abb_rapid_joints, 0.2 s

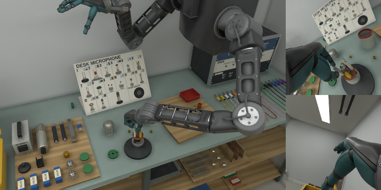R joints 36 15 -29 128 -6 -67 44, 583 -62 629, 76 30 -57, 61 -7 79, 96, tips 15 -12 123, 21 106 124, 4 106 125, -13 107 122. L joints 31 52 -65 107 72 -42 -34, 416 123 161, 2 -5 -100, -28 96 -5, 8, tips 15 -30 124, 16 -63 125, 6 -44 74, -10 -40 66. Torso joints 603. Base. Camera 734 885 1009, -33 -71 -62, -91 41 2
T_ROB_R: MoveAbsJ [35.7,15.0,-29.2,127.5,-6.1,-66.8,44.2], vmax, fine, tool0;
T_ROB_R: g_MoveTo 96.0;
T_ROB_R: Set_thumb [15.0,-12.1,123.1];
T_ROB_R: Set_index [21.1,105.7,124.2];
T_ROB_R: Set_middle [4.0,106.3,125.3];
T_ROB_R: Set_ring [-12.5,106.7,121.6];
T_ROB_L: MoveAbsJ [31.4,52.0,-64.7,107.0,72.3,-41.6,-33.5], vmax, fine, tool0;
T_ROB_L: g_MoveTo 8.0;
T_ROB_L: Set_thumb [15.4,-30.4,124.1];
T_ROB_L: Set_index [15.7,-63.1,125.1];
T_ROB_L: Set_middle [6.4,-43.7,73.9];
T_ROB_L: Set_ring [-9.9,-40.3,65.9];
Set_torso [603.4];
Set_base [0.0,0.0,0.0];

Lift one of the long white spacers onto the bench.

T_ROB_R: Set_thumb [14.9,-12.0,123.1];
T_ROB_L: MoveAbsJ [31.0,51.5,-65.0,106.0,72.2,-40.9,-34.3], vmax, fine, tool0;
T_ROB_L: g_MoveTo 8.1;
T_ROB_L: Set_index [15.7,-63.4,125.3];
T_ROB_L: Set_middle [6.4,-43.6,73.1];
T_ROB_L: Set_ring [-9.9,-40.3,66.0];
Set_base [-0.1,0.0,0.0];
